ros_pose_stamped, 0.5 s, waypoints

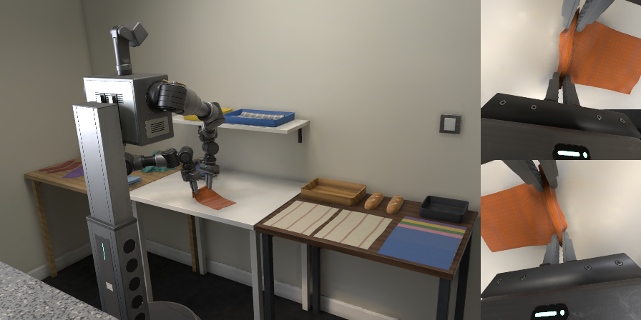R 495 6 854, -15 2 -99, 11 99 0, 8. L 401 15 853, 18 -2 -98, -12 -99 0, 9. Base. Camera -1066 -1552 1645, 73 62 -29, 63 -77 -6
right_pose: {position: {x: 0.4946, y: 0.0057, z: 0.8539}, orientation: {x: -0.057, y: -0.995, z: -0.005, w: 0.077}}
right_gripper: {position: 0.0084}
left_pose: {position: {x: 0.4014, y: 0.0153, z: 0.8530}, orientation: {x: 0.994, y: -0.059, z: 0.090, w: 0.004}}
left_gripper: {position: 0.0092}
base: {forward: 0.0000, left: 0.0000, turn_left: 0.000}

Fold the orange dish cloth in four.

right_pose: {position: {x: 0.4949, y: 0.0054, z: 0.8680}, orientation: {x: -0.057, y: -0.995, z: -0.006, w: 0.077}}
right_gripper: {position: 0.0055}
left_pose: {position: {x: 0.4020, y: 0.0155, z: 0.8666}, orientation: {x: 0.994, y: -0.059, z: 0.088, w: 0.006}}
left_gripper: {position: 0.0049}
base: {forward: 0.0000, left: 0.0000, turn_left: 0.001}
